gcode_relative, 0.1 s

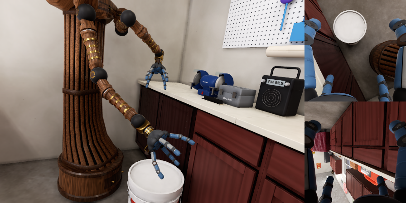R 877 -514 772, 88 -25 -40, 46 61 64, 195, tips 0 -110 179, 109 0 179, 0 109 179, -109 0 179. L 539 72 1050, 17 -49 -86, -49 -80 36, 195, tips 0 110 179, 110 0 179, 0 -110 179, -110 0 179. Camera 990 -1305 1207, -32 93 -21, 93 34 11

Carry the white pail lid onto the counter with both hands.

T1 G91 G1 X-3.5 Y3.6 Z-3.3 A-1.4 B1.8 C2.5 S195.4
T2 G91 G1 X3.4 Y-7.2 Z-10.9
